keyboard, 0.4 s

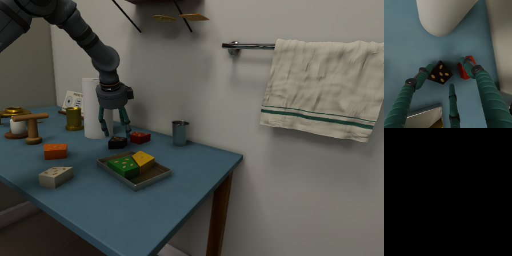R -275 259 824, 0 91 42, 0 -42 91, 82. Camera 324, 2 26 96, 100 -8 0

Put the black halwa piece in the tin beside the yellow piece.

> a1 f15 x3
